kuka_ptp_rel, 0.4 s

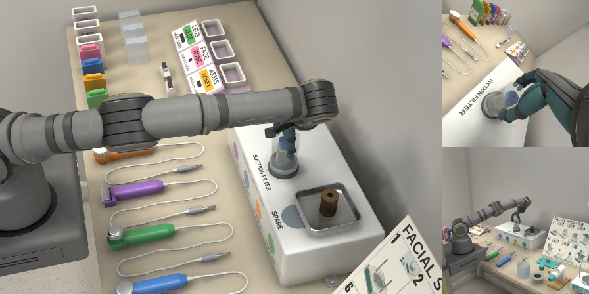R joints 30 66 50 46 -7 80 -91, 590 2 76, 0 0 -100, 3 100 0, 60, tips 13 3 104, 18 75 105, 3 75 106. Torso joints 567. Base. Camera 248 -866 960, 17 70 -70, 97 -25 -1

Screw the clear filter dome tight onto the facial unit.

PTP_REL {A1 -0.22, A2 0.07, A3 -0.08, A4 -0.33, A5 -0.07, A6 0.35, A7 -0.02}
GRIP(57.8)
SET_thumb({thumb_x -0.5, thumb_y 2.1, thumb_z 0.0})
SET_index({index_x 0.0, index_y -2.4, index_z 0.0})
SET_middle({middle_x 0.0, middle_y -2.4, middle_z 0.0})
